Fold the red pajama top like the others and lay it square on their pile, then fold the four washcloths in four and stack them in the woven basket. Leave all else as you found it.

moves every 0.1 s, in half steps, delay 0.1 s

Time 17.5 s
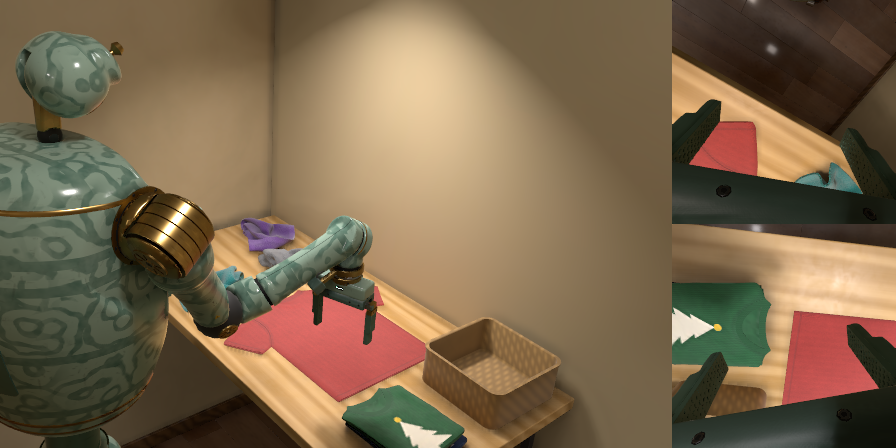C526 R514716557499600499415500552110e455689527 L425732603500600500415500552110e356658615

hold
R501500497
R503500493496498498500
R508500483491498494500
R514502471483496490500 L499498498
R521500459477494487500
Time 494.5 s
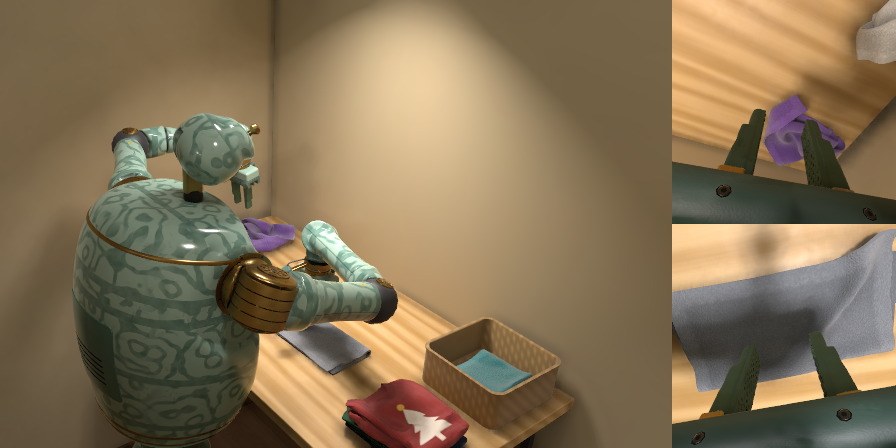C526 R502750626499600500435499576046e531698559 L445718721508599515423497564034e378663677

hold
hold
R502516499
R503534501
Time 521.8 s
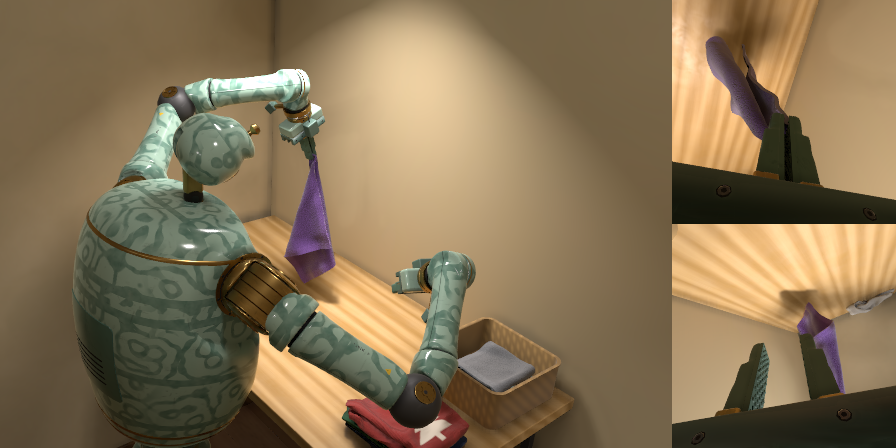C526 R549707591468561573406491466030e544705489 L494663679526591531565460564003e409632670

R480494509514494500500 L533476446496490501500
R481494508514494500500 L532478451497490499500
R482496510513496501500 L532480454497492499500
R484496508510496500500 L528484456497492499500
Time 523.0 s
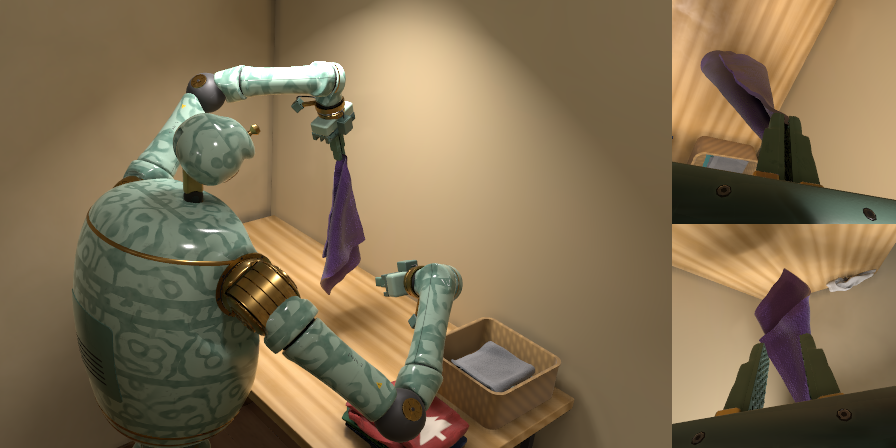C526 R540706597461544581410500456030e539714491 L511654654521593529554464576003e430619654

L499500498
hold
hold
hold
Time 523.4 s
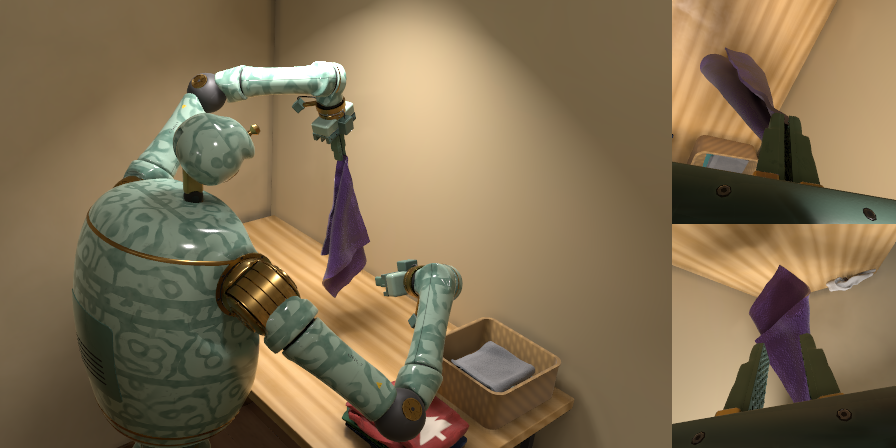C526 R540706597461544581410500456030e539714492 L511654653521593529554464576003e431619653

hold
hold
hold
hold
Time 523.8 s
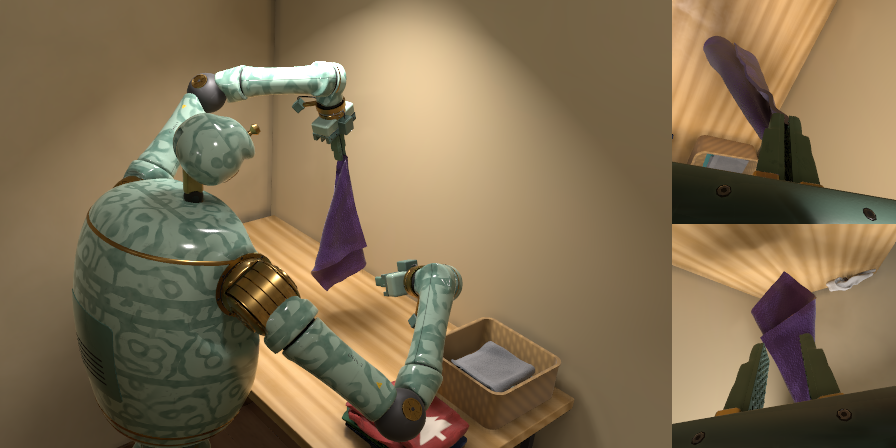C526 R540706597461544581410500456030e539714492 L511654653521593529554464576003e431619653

hold
hold
hold
hold
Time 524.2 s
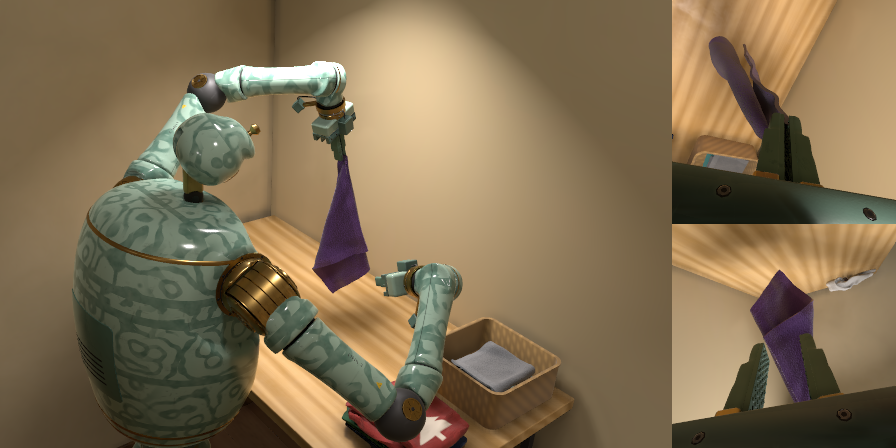C526 R540706597461544581410500456030e539714491 L511654653521593529554464576003e431619653

hold
hold
hold
hold
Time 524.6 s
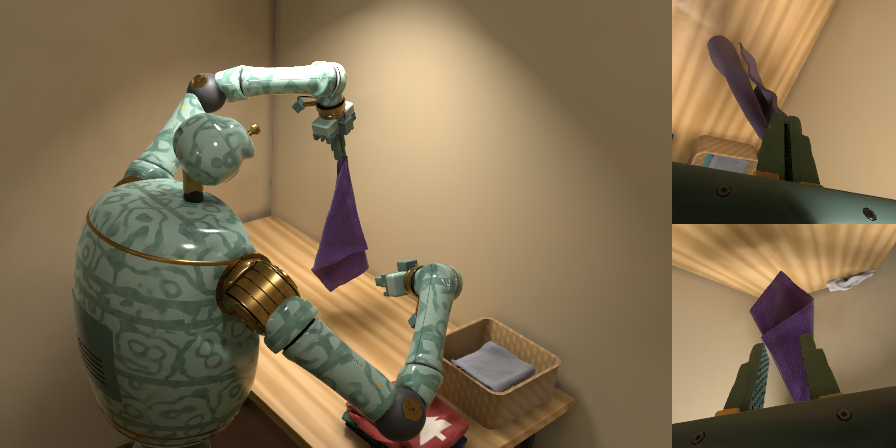C526 R540706597461544581410500456030e539714491 L511654653521593529554464576003e431619653

hold
hold
hold
hold
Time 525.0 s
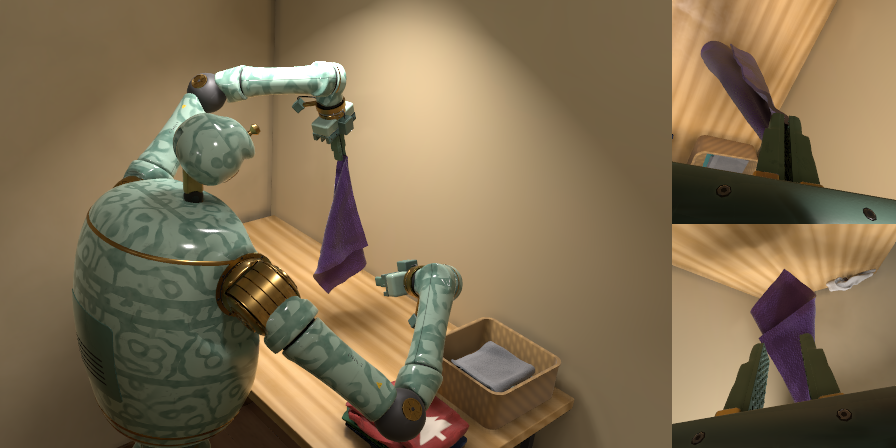C526 R540706597461544581410500456030e539714491 L511654653521593529554464576003e431619653

hold
hold
hold
hold
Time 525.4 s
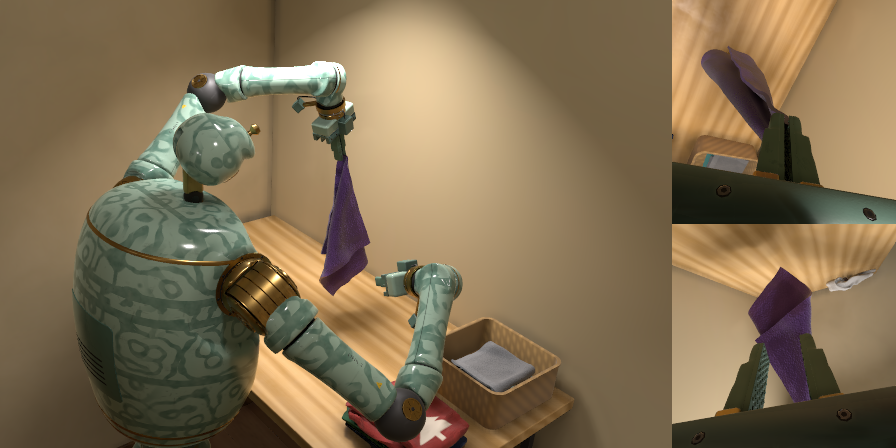C526 R540706597461544581410500456030e539714491 L511654653521593529554464576003e431619653

hold
hold
hold
hold
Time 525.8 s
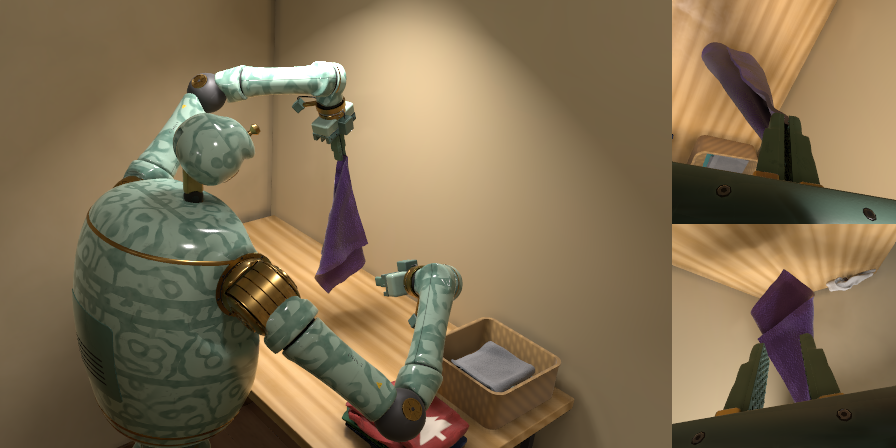C526 R540706597461544581410500456030e539714491 L511654653521593529554464576003e431619653

hold
hold
hold
hold
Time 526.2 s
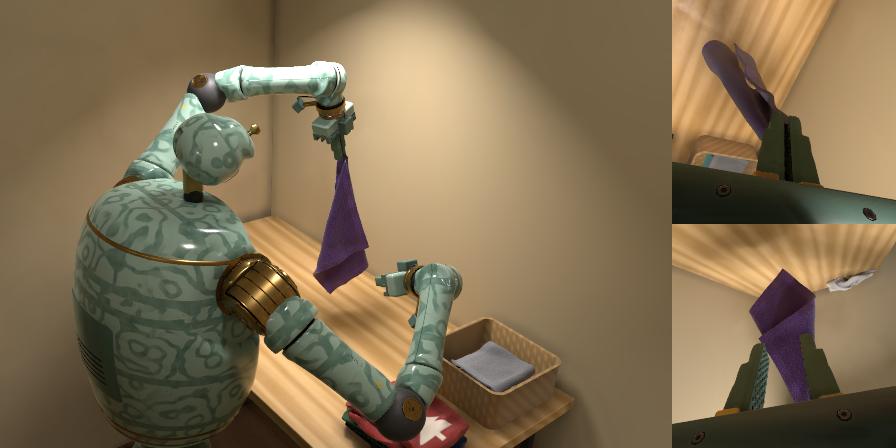C526 R540706597461544581410500456030e539714491 L511654653521593529554464576003e431619653

hold
hold
hold
hold
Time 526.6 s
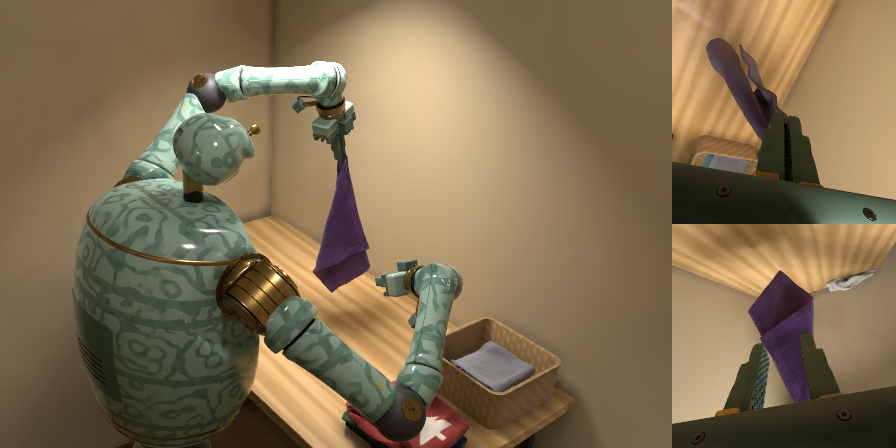C526 R540706597461544581410500456030e539714491 L511654653521593529554464576003e431619653

hold
hold
hold
hold
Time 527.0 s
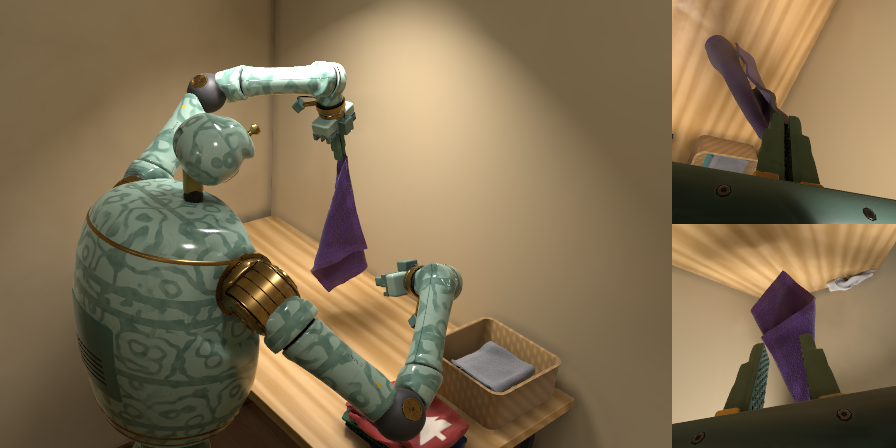C526 R540706597461544581410500456030e539714491 L511654653521593529554464576003e431619653

hold
hold
hold
hold
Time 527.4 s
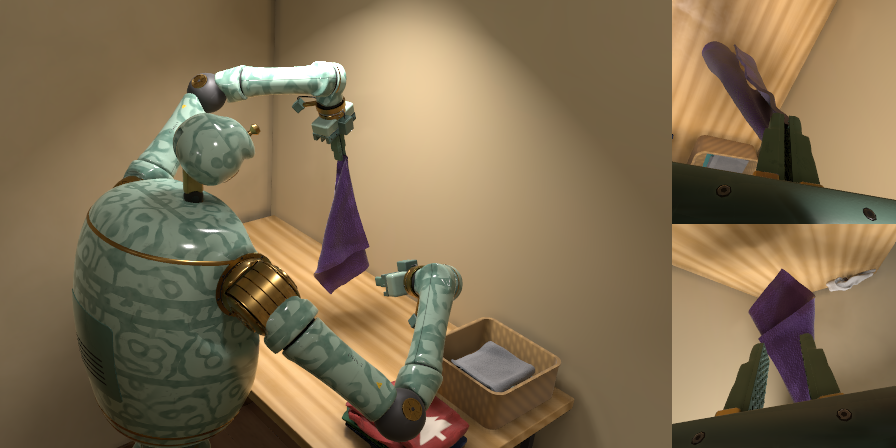C526 R540706597461544581410500456030e539714491 L511654653521593529554464576003e431619653

hold
hold
hold
hold
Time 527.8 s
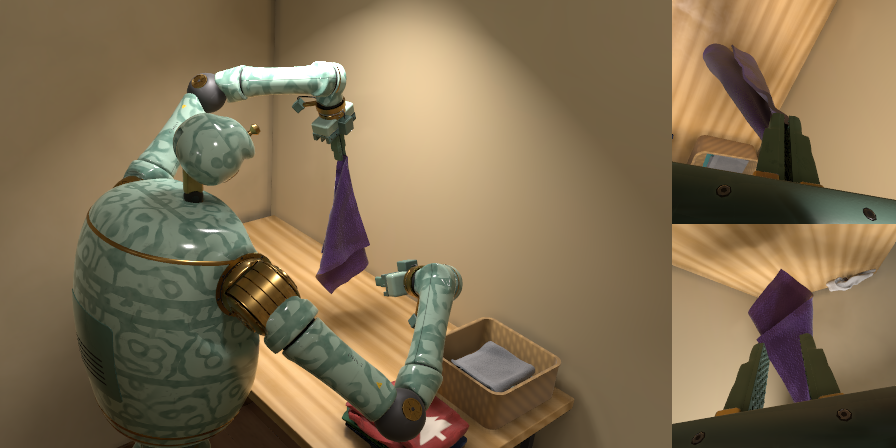C526 R540706597461544581410500456030e539714491 L511654653521593529554464576003e431619653

hold
R497500499 L497498499501504502500
R494500502501500502500 L497500499502508503500
R493498505 L500500500502512503500
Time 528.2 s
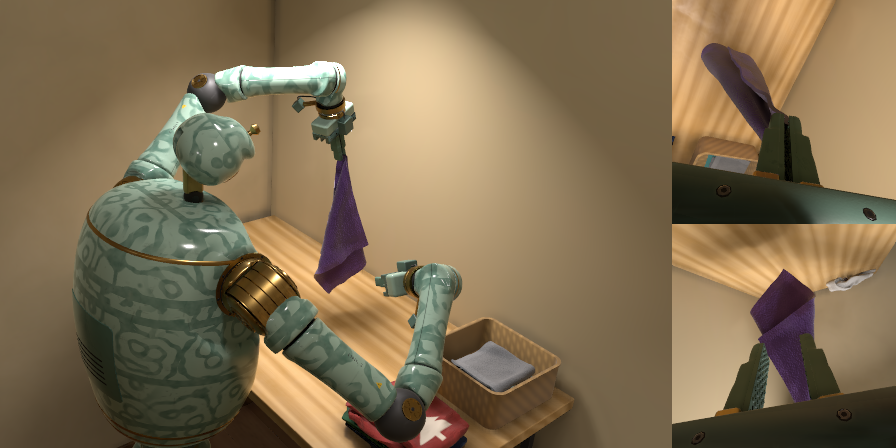C526 R540706597461544581410500456030e539715491 L511654653521593529556464575003e431619653

R495498506503498501500 L500500500502516503500
R492498506 L499500498503520505500
R490498507 L499498498505524507500
R488498508503498501500 L499500498505526507500
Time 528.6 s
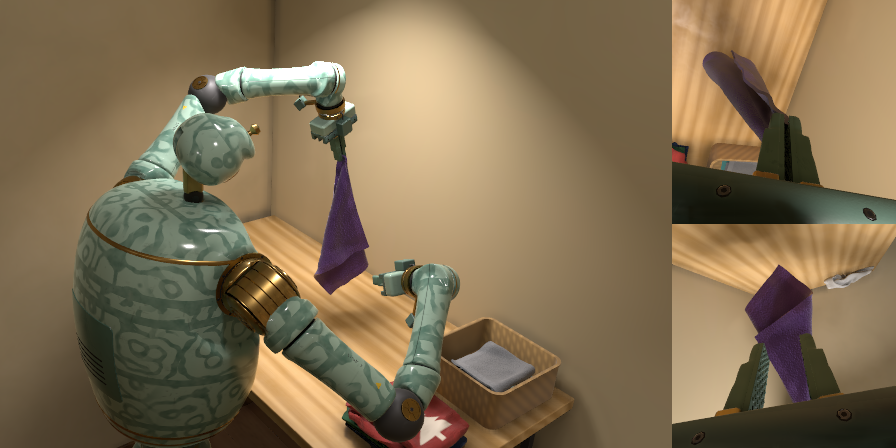C526 R539706598460543581410500456030e538715492 L511654653521593528567465565003e431620655

R488498511 L497500499505528507500
R488498511501498502500 L497500499504530509500
R487496509501498502500 L496500498504530509500
R488498508503498501500 L498500497505530507500
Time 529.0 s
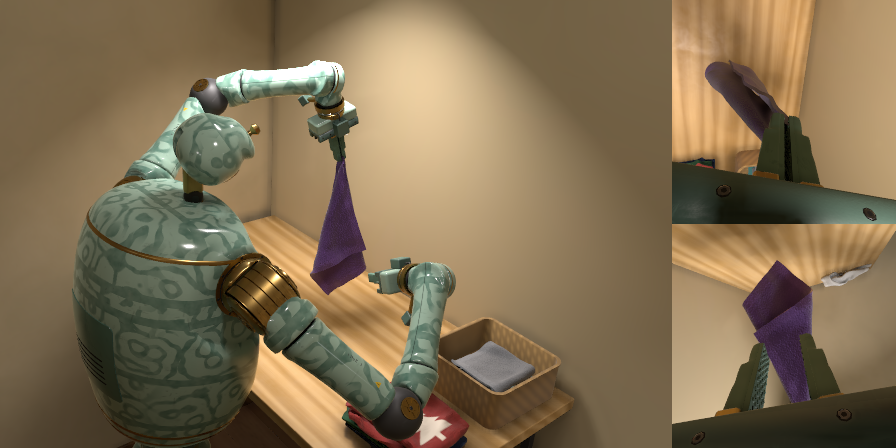C526 R536705601458541581411500454030e538716495 L511655653522594527582468548003e431623656

R488498508503498501500 L499498498505530504500
R487498509 L497500499506530505500
R487498509503498501500 L497500499506530505500
R488498508504498502500 L499498498503530505500
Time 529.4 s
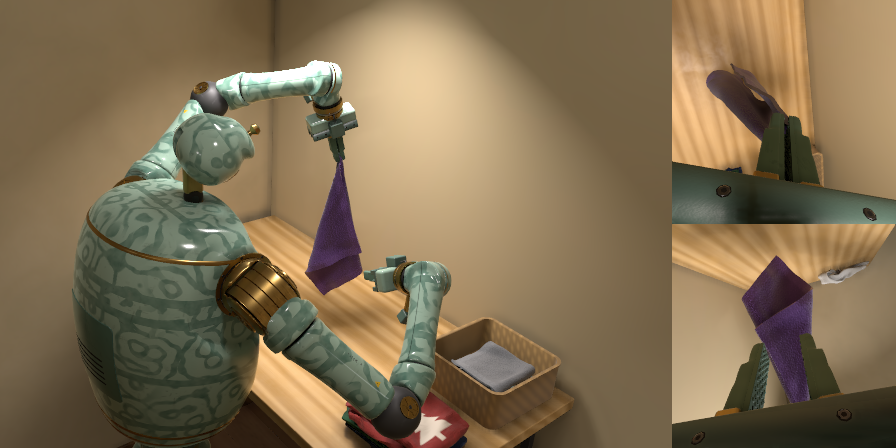C526 R533705603457540581412500453030e538717496 L510655653524594525592470526003e431625658

R488498508 L497500499503532505500
R488498508501500502500 L497500499505532504500
R488496511503500501500 L497498499506530505500
R488498511503498501500 L497498499506530505500
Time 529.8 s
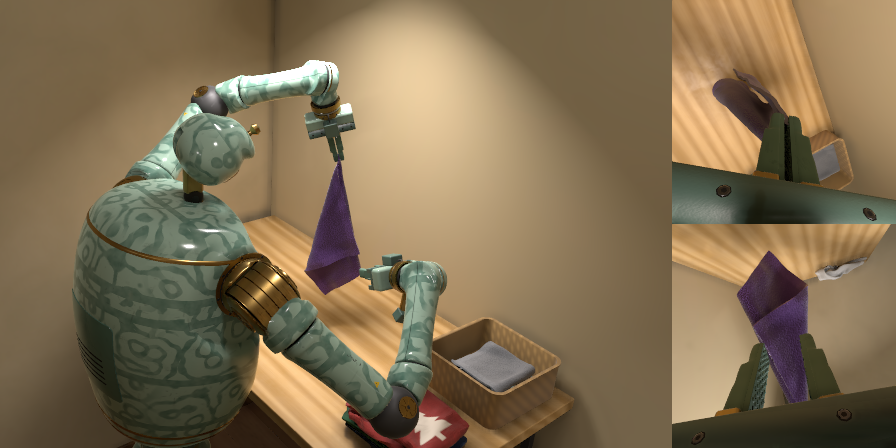C526 R531705605456538581412500452030e537719498 L510655653526594523596473502003e431628661

R488498508 L499498498505530504500
R488498508501500502500 L497500499505530504500
R488498508503500501500 L497500499505530504500
R488498508503498501500e493512512 L497500499505528504500
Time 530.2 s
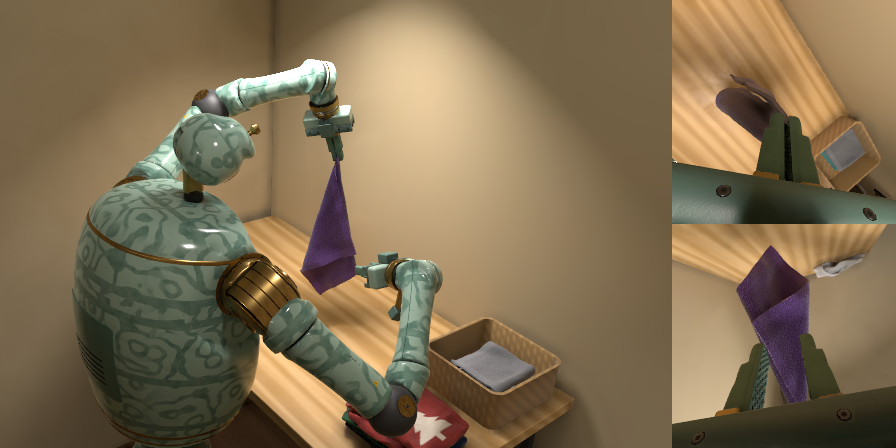C526 R529705607455536582412500452030e537720500 L510655653528594520595476478003e431631663

R491498508 L497500499505524504500
R493500507501500502500 L499498498504520502500
R493498505 L499498498504518502500
R494498502 L497498499502516503500
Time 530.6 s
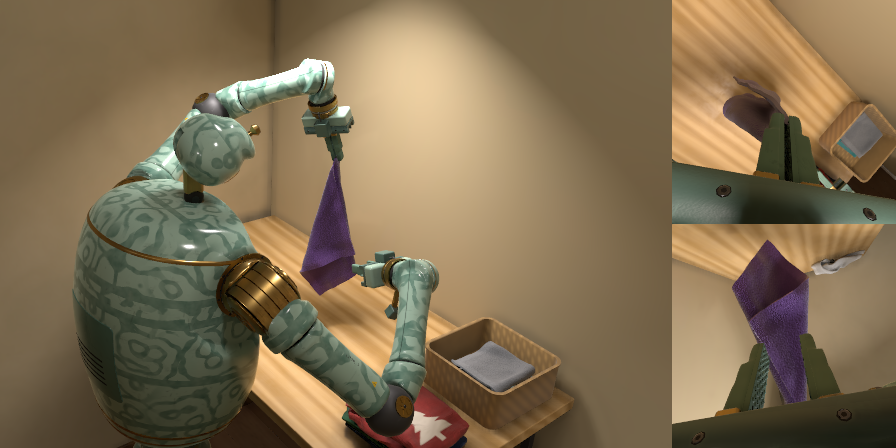C526 R527705609454535582413499451030e536722503 L510655653529594518590480461003e431634664

R495498503502498499500 L498500501501512502500
R497500502 L500500500
hold
hold
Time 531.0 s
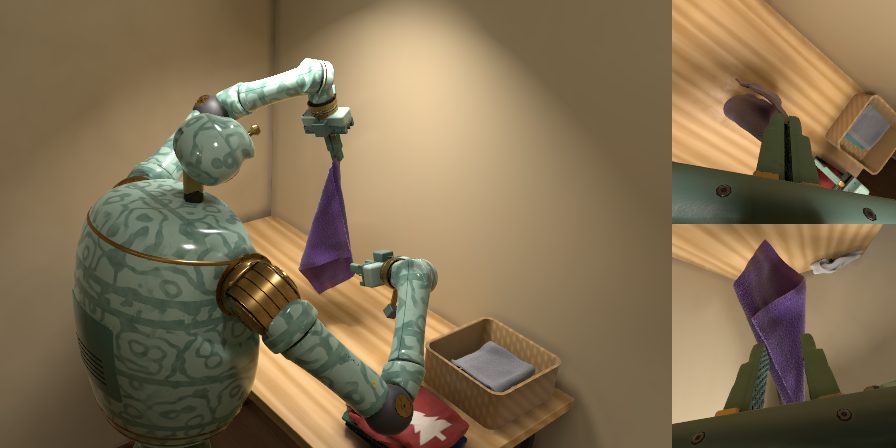C526 R526705610453534582413500450030e535722503 L510655653530594517587481455003e431635665

hold
hold
hold
hold
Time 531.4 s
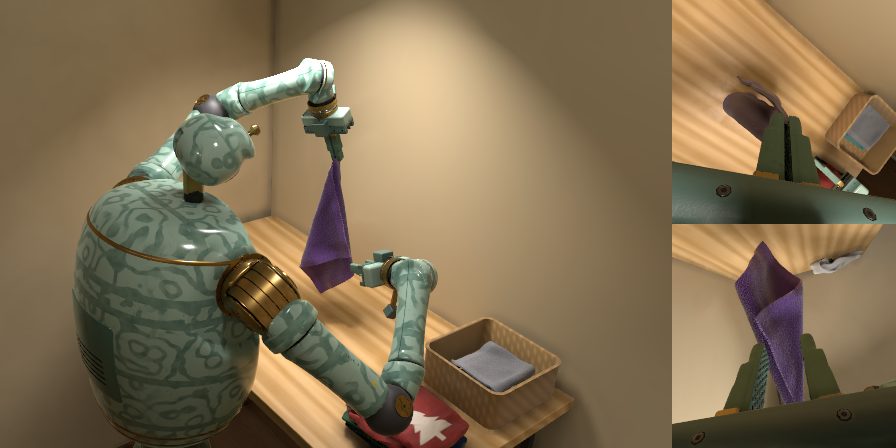C526 R526705610453534582413500450030e535722503 L510655653530594517587481455003e432635665

hold
hold
hold
hold
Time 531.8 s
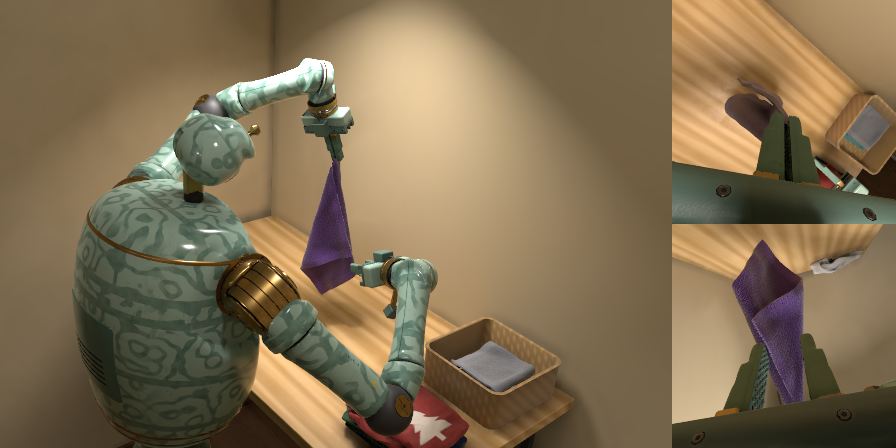C526 R526705610453534582413500450030e535722503 L510655653530594517587481455003e432635665

hold
hold
hold
hold
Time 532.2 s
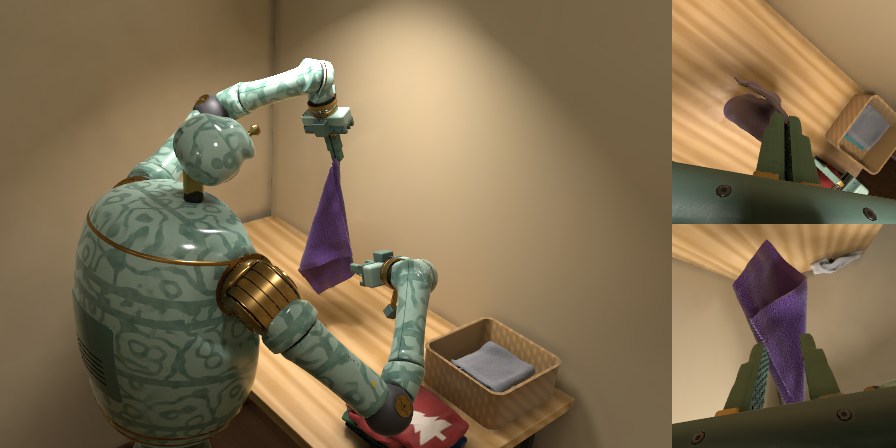C526 R526705610453534582413500450030e535722503 L510655653530594517587481455003e432635665

hold
R503498501501498502500 L499498498501504502500
R505500504501496502500 L499498498503508501500
R509500506500492500500 L499500498503512501500
R510500508499490498500 L498500501503514501500
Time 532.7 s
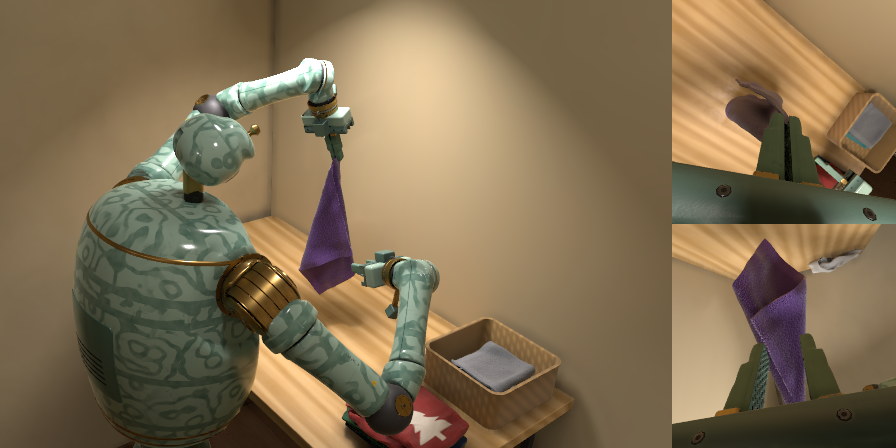C526 R527705610452533581414500449030e536722504 L510655653530594517586482452003e432635665

R511500509500488500500 L498498501504516502500
R512500511500486500500 L497498499504518502500
R515502511500486500500 L499498498504520502500
R513500513500486500500 L498500501504520502500
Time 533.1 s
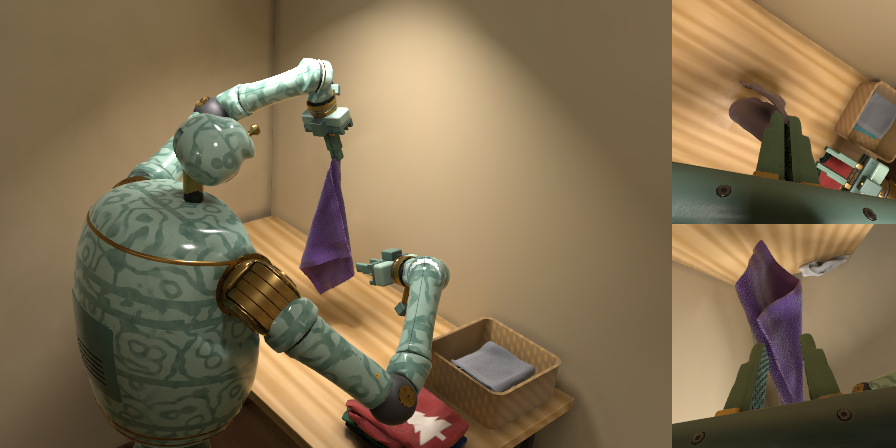C526 R530705612444534576419500441030e538719509 L509655653531594516579484441003e432637665

R511500512500486500500 L499500498504520502500
R511500512500486500500 L499498498504520502500
R510500515500486500500 L497498499504520502500
R510500515500486500500 L498498501504522502500
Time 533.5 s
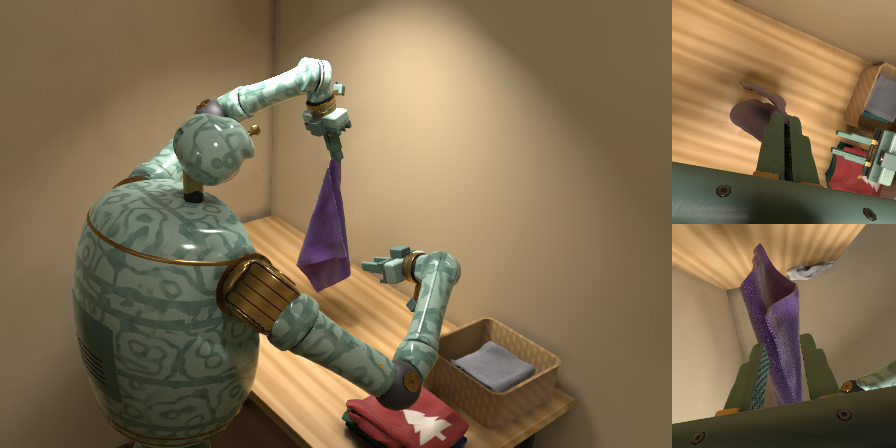C526 R532705615436533569427500432030e540716516 L509655653531594514570487429003e432638666

R507500514501486502500 L498500501507522503500
R507500514501486502500 L499500498507520503500
R505500514500488500500 L499498498504518502500
R503500512500490500500 L497498499503516501500
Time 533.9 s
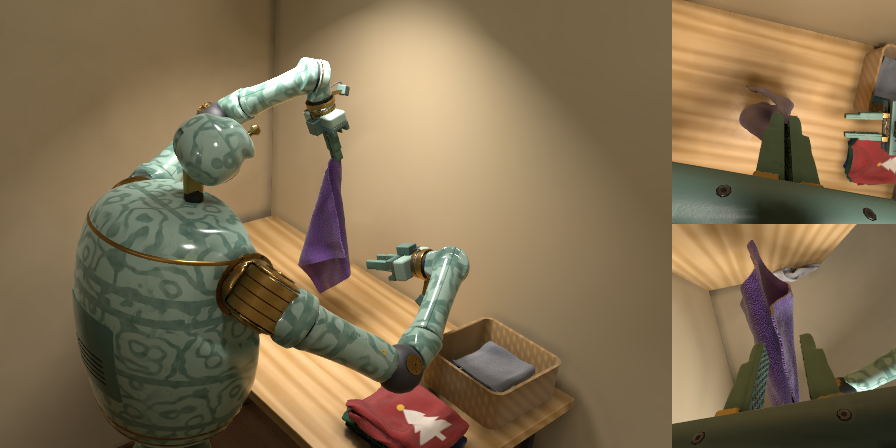C526 R534705618428532561435499424030e542712524 L509655653532594513557492419003e433640667

R502500511500492500500 L497500499503512501500
R503500508502494499500 L498500501503510501500
L499498498
R500498500500500500500 L499498498
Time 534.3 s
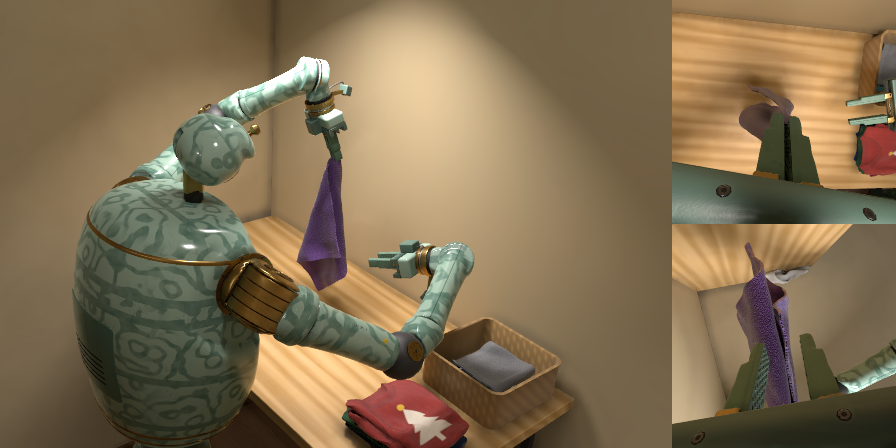C526 R535706621424532556440500420030e542709529 L509655654532594512549494413003e433642667

hold
hold
hold
hold
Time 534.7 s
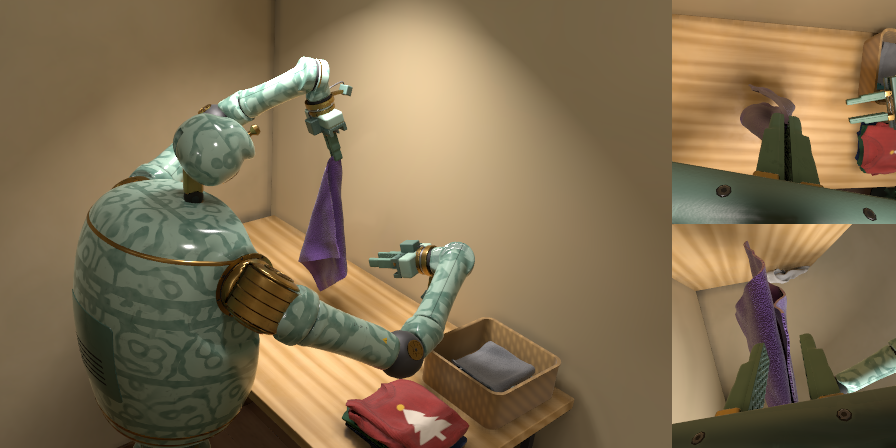C526 R535705621424532556440500420030e542709529 L509655654533594512549494413003e433642667

hold
hold
hold
hold
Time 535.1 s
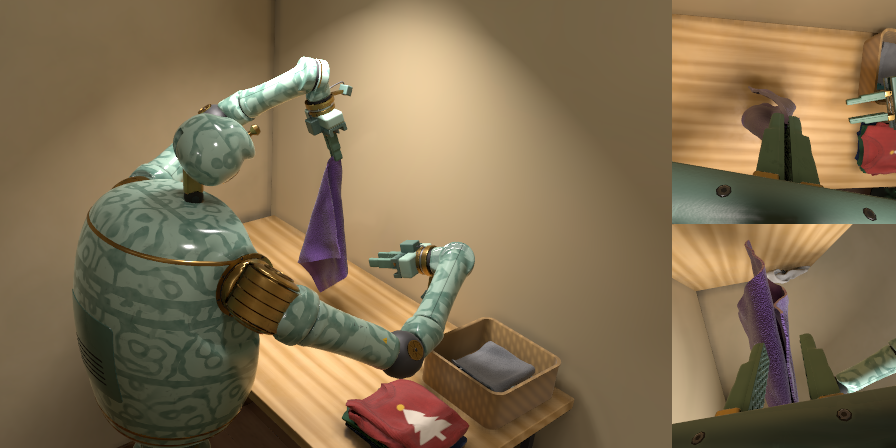C526 R535706621424532556440500420030e542709529 L509655654533594512549494413003e433642667

hold
hold
hold
hold
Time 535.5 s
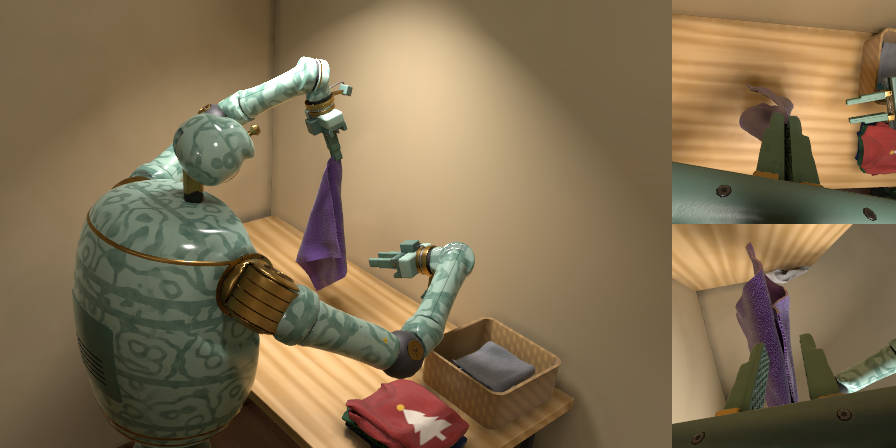C526 R535706621424532556440500420030e542709529 L509655654533594512549494413003e433642667

hold
hold
hold
hold
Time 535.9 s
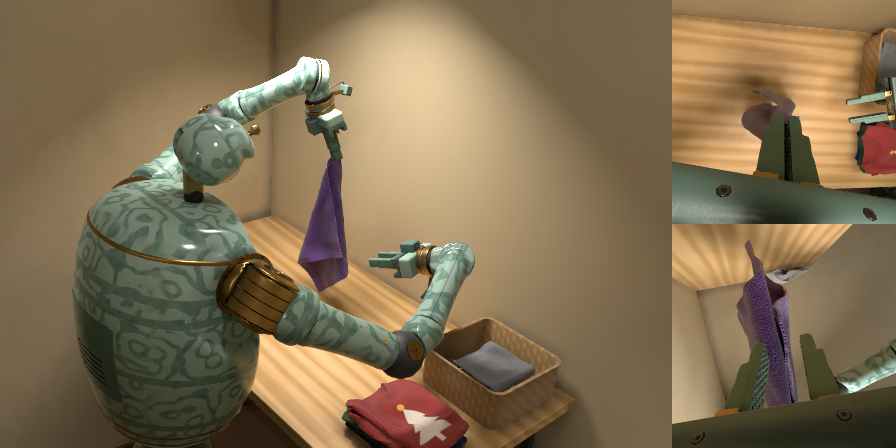C526 R535706621424532556440500420030e542709529 L509655654533594512549494413003e433642667

hold
hold
hold
hold
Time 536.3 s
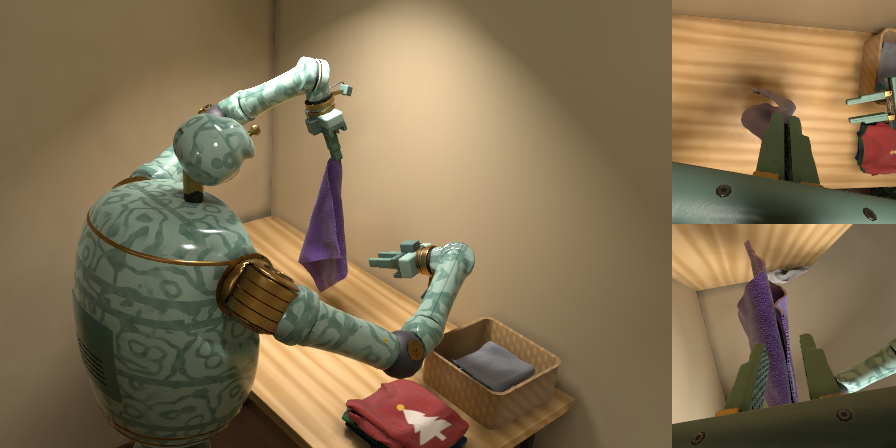C526 R535706621424532556440500420030e542709529 L509655654533594512549494413003e433642667

hold
hold
hold
hold
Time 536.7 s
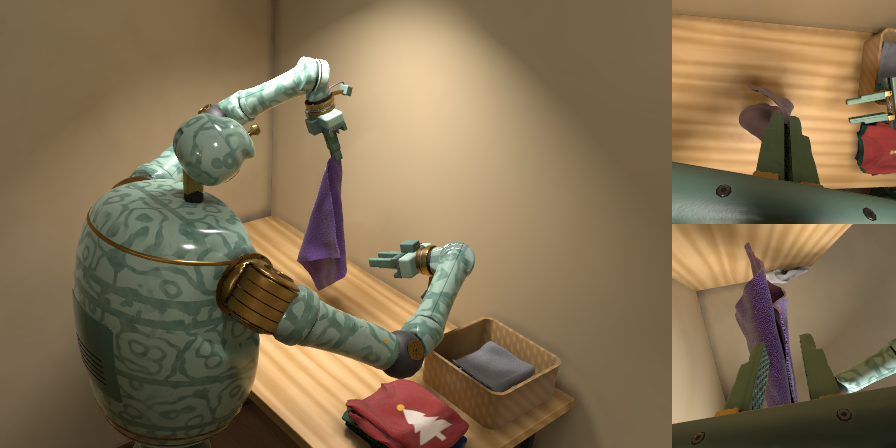C526 R535706621424532556440500420030e542709529 L509655654533594512549494413003e433642667

hold
hold
hold
hold
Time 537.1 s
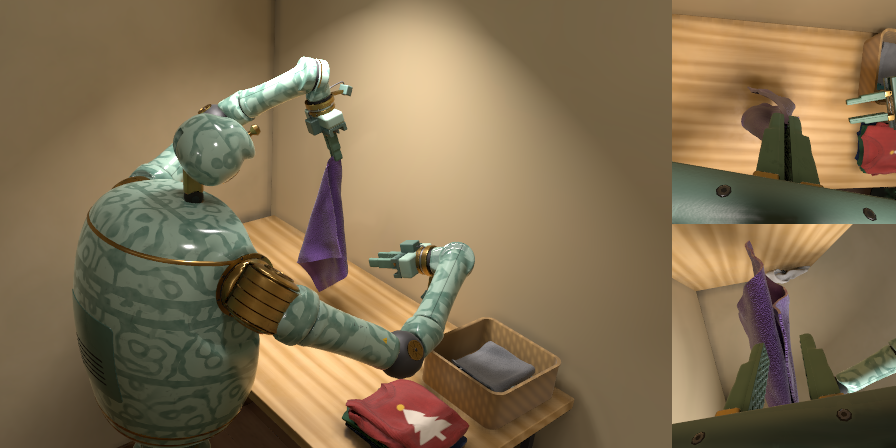C526 R535706621424532556440500420030e542709529 L509655654533594512549494413003e433642667

hold
hold
hold
hold
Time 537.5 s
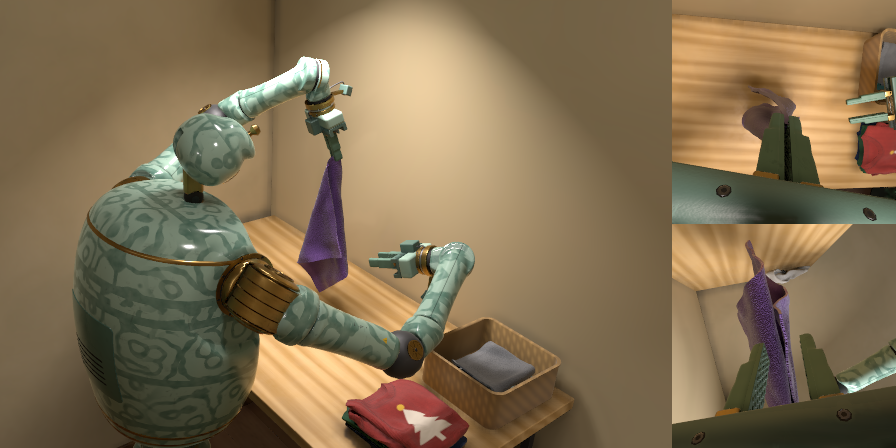C526 R535706621424532556440500420030e542709529 L509655654533594512549494413003e433642667

hold
hold
hold
hold
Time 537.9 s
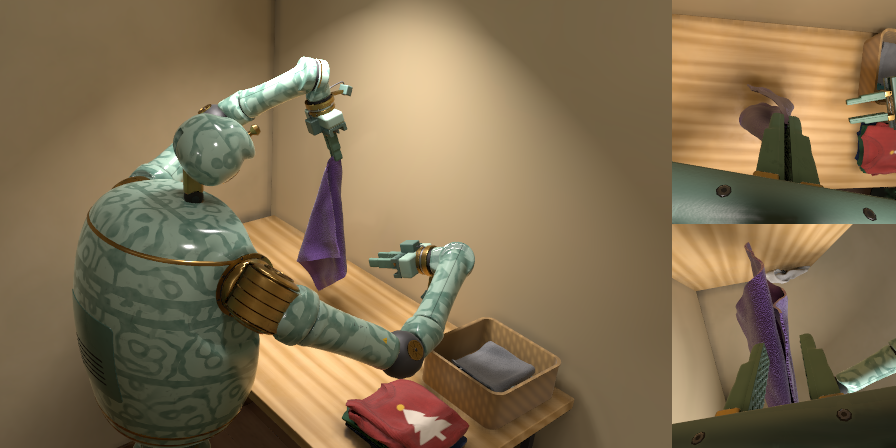C526 R535706621424532556440500420030e542709529 L509655654533594512549494413003e433642667

hold
hold
hold
hold
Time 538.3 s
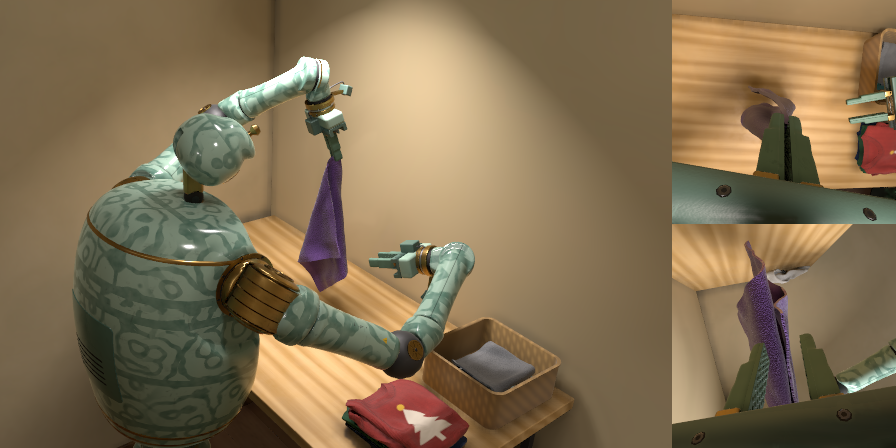C526 R535706621424532556440500420030e542709529 L509655654533594512549494413003e433642667

hold
hold
R497488502 L499498498498502501500
R492476506501500502500 L499498498496502501500
R487466509502500503500 L500498500493502500500
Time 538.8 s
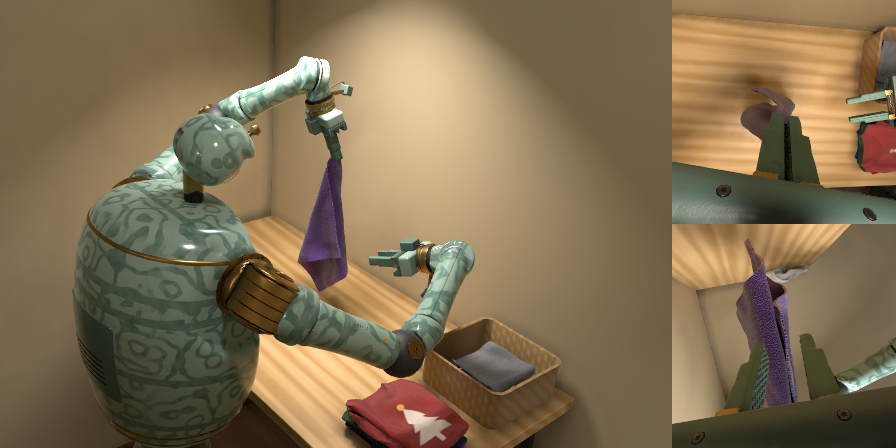C526 R535704621424532557440500420030e542709529 L509655654532594511548494413003e433642667

R482458512502500503500 L498500501490502500500
R480450516503502505500 L498500501488502501500
R478446517503502505500 L499498498487502499500
R475446517503500505500 L501498497487502499500
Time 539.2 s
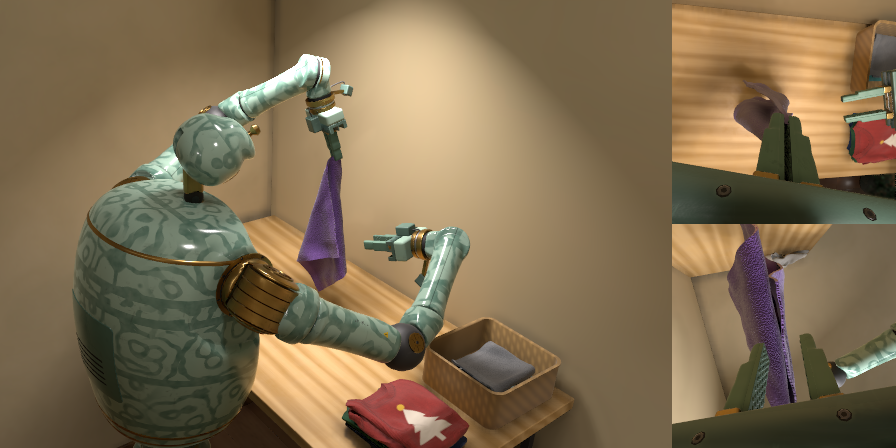C526 R531694625423528558440500420030e543707532 L509655654532595503547487413003e433643668

R475446517505500504500 L500500500488502501500
R475448520504502502500 L499500498489502502500
R473448521502502503500 L499498498488502503500
R472450519502502503500 L499498498488502503500
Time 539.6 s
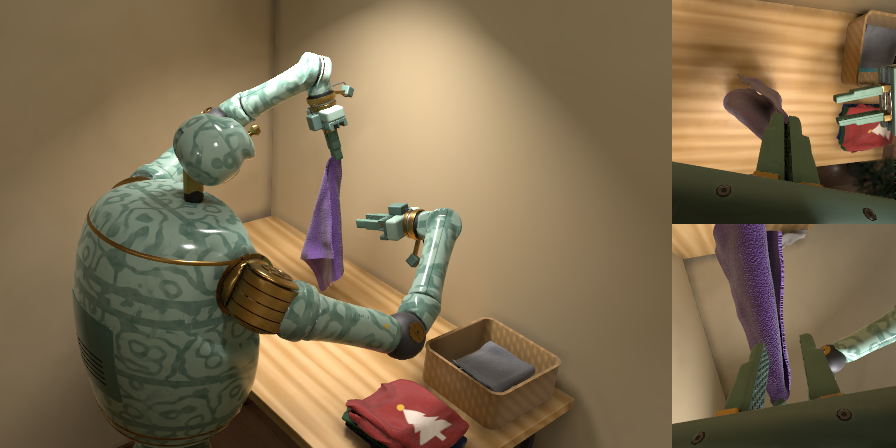C526 R526682629423525559439500421030e543703536 L509655654531595494546479414003e433644668

R470452520502502503500 L497498499489502502500
R471456518502500503500 L497498499491500504500
R474460515502500503500 L499498498492500503500
R479468515502502503500 L499498498494502502500
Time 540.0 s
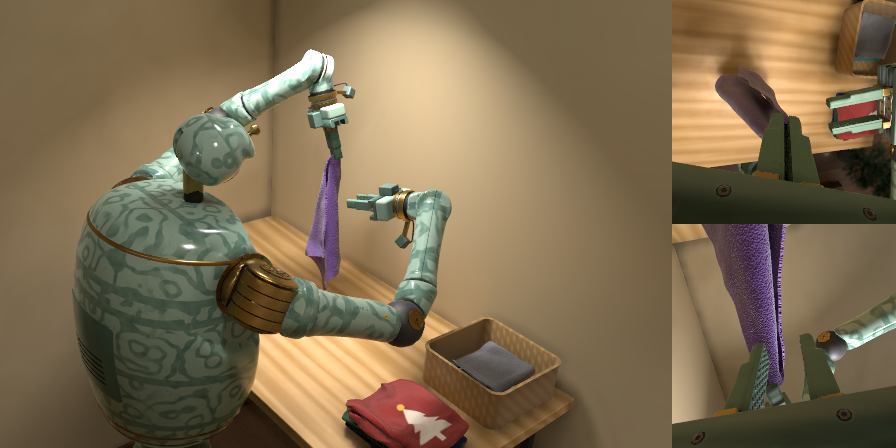C526 R519672633423522560439500421030e543699541 L509655654528595486546474415003e434643668

R485478510 L499498498494502502500
R491488504
R496496501
hold
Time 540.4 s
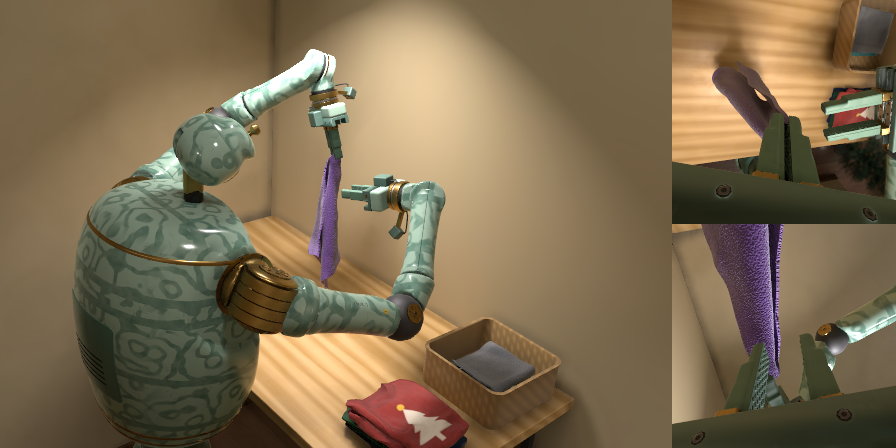C526 R517668636423521561438500422030e542697544 L509655654527595482545471416003e434643667

hold
hold
hold
hold
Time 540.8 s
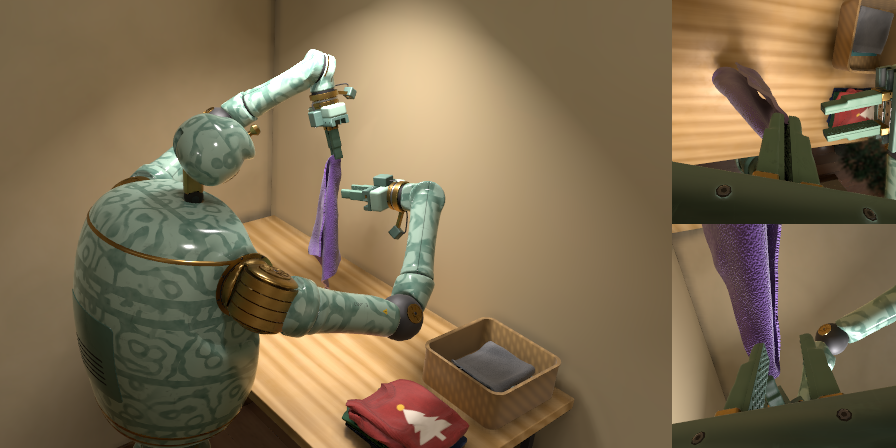C526 R517668636423521561438500422030e542697544 L509655654527595483545471416003e434643667

hold
hold
hold
hold
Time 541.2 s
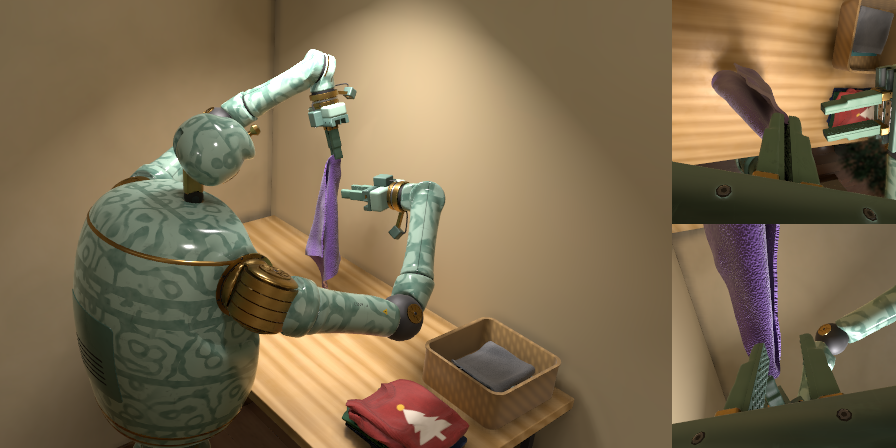C526 R517668636423521561438500422030e542697544 L509655654527595483545472416003e434643667

hold
hold
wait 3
R498510494500504500500
R498524487499510498500
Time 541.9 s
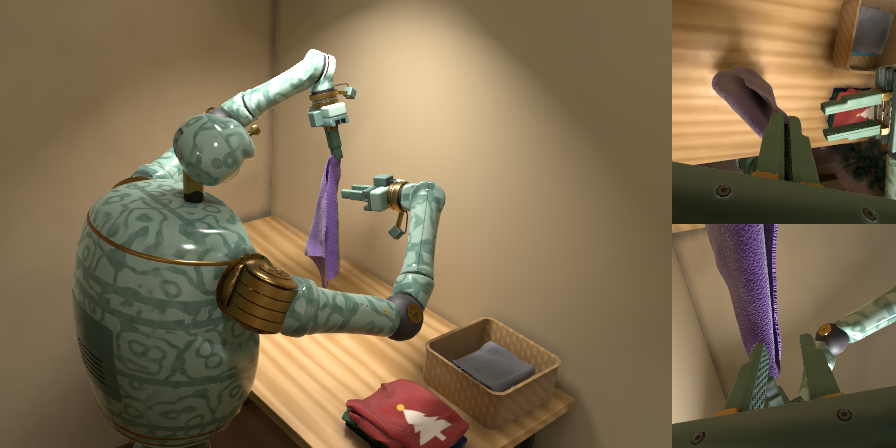C526 R517668636423521561438500422030e542697544 L509655654527595483545471416003e434643667

R496536481499516498500
R497546478499520498500
R496552476498524497500
R494556477498524497500
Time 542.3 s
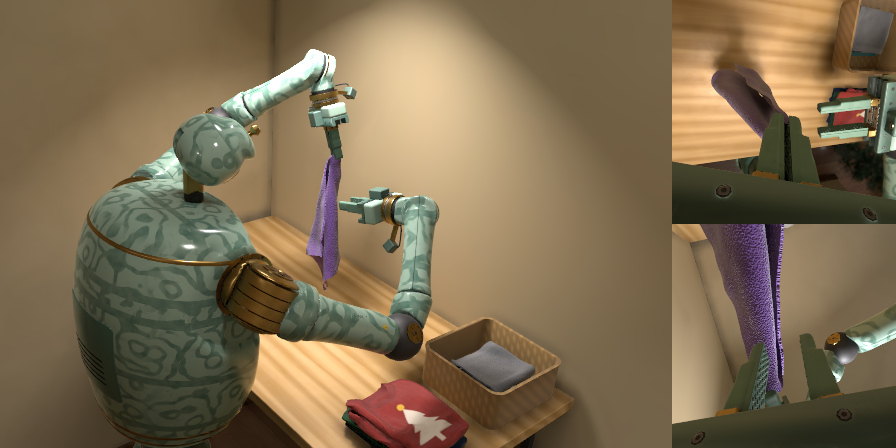C526 R516676632431523569429500429030e542706535 L509655654527595482545471416003e434643667

R493558478498524497500
R494558480496524498500
R493558483496524498500e476544454
R492560484496524498500e471544457
